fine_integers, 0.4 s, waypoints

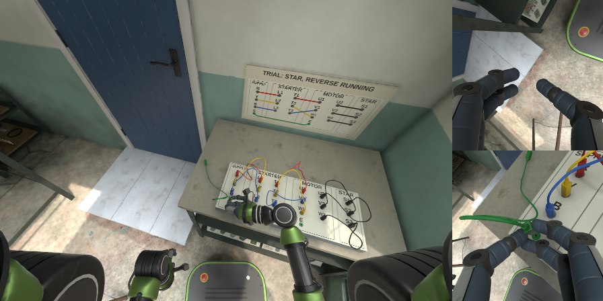R 387 -23 885, 57 47 -67, 42 -87 -26, 0, tips 0 -8 145, 12 13 147, -12 -3 142. L 192 221 752, 43 7 -90, -89 -16 -44, 21, tips 0 20 145, 12 -19 147, -12 -19 147. Base. Head 0 53. Camera 105 0 1607, 61 0 -80, 0 -100 0
38693,-2304,88520,-25133,-4296,-9869,0,0,-828,14455,1152,1304,14653,-1151,-260,14191,19202,22081,75178,-21215,17820,-4192,2129,0,1961,14495,1152,-1859,14698,-1152,-1897,14680,0,0,0,-3,9205

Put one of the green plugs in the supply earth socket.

39113,-1799,87615,-25699,-3921,-8042,0,0,-1,14184,1151,-740,13693,-1152,-230,14162,19182,22079,75180,-21221,17827,-4179,2123,0,1968,14493,1151,-1852,14702,-1152,-1990,14691,-15,13,-5,-5,9206
